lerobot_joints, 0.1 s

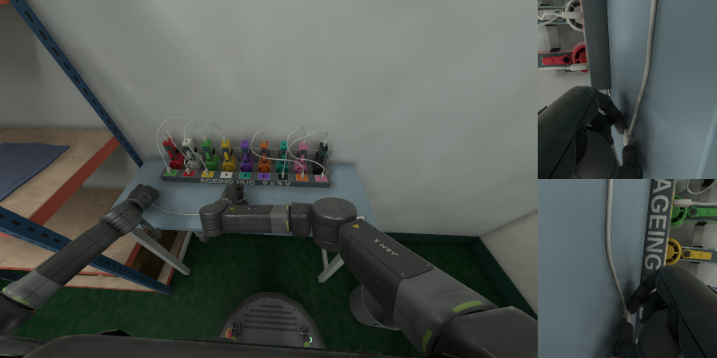R joints 61 -13 -98 71 4 -90 40, 479 120 2, 44 -60 -67, 80 59 0, 3, tips 17 34 106, 18 61 107, 7 44 65, -10 41 57, -22 41 52. L joints -6 58 -11 107 1 -48 8, 448 506 2, 26 70 -67, -94 34 0, 7, tips 17 -32 106, 18 -62 108, 6 -44 64, -10 -41 58, -22 -41 52. Torso joints 292. Base. Camera 89 7 580, 65 3 -76, 5 -100 0
{"right_j1.pos": 60.7, "right_j2.pos": -12.7, "right_j3.pos": -97.7, "right_j4.pos": 70.8, "right_j5.pos": 3.6, "right_j6.pos": -90.1, "right_j7.pos": 40.0, "right_grip.pos": 3, "right_thumb_x.pos": 17.3, "right_thumb_y.pos": 34.0, "right_thumb_z.pos": 105.7, "right_index_x.pos": 18.1, "right_index_y.pos": 60.6, "right_index_z.pos": 107.1, "right_middle_x.pos": 6.5, "right_middle_y.pos": 44.0, "right_middle_z.pos": 64.6, "right_ring_x.pos": -10.1, "right_ring_y.pos": 40.8, "right_ring_z.pos": 57.4, "right_little_x.pos": -21.6, "right_little_y.pos": 41.0, "right_little_z.pos": 51.9, "left_j1.pos": -5.6, "left_j2.pos": 58.3, "left_j3.pos": -10.8, "left_j4.pos": 106.7, "left_j5.pos": 0.9, "left_j6.pos": -48.0, "left_j7.pos": 7.5, "left_grip.pos": 7, "left_thumb_x.pos": 17.3, "left_thumb_y.pos": -31.6, "left_thumb_z.pos": 106.2, "left_index_x.pos": 18.0, "left_index_y.pos": -62.2, "left_index_z.pos": 107.8, "left_middle_x.pos": 6.5, "left_middle_y.pos": -44.3, "left_middle_z.pos": 64.0, "left_ring_x.pos": -9.6, "left_ring_y.pos": -41.0, "left_ring_z.pos": 57.7, "left_little_x.pos": -21.5, "left_little_y.pos": -41.3, "left_little_z.pos": 52.2, "t1.pos": 292.4, "forward.pos": 0.0, "left.pos": 0.0, "turn_left.pos": 0.0}

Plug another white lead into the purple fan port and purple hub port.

{"right_j1.pos": 60.6, "right_j2.pos": -12.8, "right_j3.pos": -97.8, "right_j4.pos": 70.5, "right_j5.pos": 3.5, "right_j6.pos": -90.2, "right_j7.pos": 40.3, "right_grip.pos": 0, "right_thumb_x.pos": 17.3, "right_thumb_y.pos": 37.6, "right_thumb_z.pos": 106.3, "right_index_x.pos": 18.1, "right_index_y.pos": 56.6, "right_index_z.pos": 108.1, "right_middle_x.pos": 6.5, "right_middle_y.pos": 43.6, "right_middle_z.pos": 73.9, "right_ring_x.pos": -10.1, "right_ring_y.pos": 40.4, "right_ring_z.pos": 65.9, "right_little_x.pos": -20.9, "right_little_y.pos": 38.9, "right_little_z.pos": 59.5, "left_j1.pos": -5.6, "left_j2.pos": 58.2, "left_j3.pos": -10.8, "left_j4.pos": 106.5, "left_j5.pos": 0.9, "left_j6.pos": -47.9, "left_j7.pos": 7.6, "left_grip.pos": 0, "left_thumb_x.pos": 17.3, "left_thumb_y.pos": -35.5, "left_thumb_z.pos": 106.1, "left_index_x.pos": 18.1, "left_index_y.pos": -57.4, "left_index_z.pos": 107.6, "left_middle_x.pos": 6.4, "left_middle_y.pos": -43.1, "left_middle_z.pos": 74.2, "left_ring_x.pos": -9.7, "left_ring_y.pos": -40.6, "left_ring_z.pos": 66.2, "left_little_x.pos": -20.8, "left_little_y.pos": -39.2, "left_little_z.pos": 59.9, "t1.pos": 292.2, "forward.pos": 0.0, "left.pos": 0.1, "turn_left.pos": 0.0}
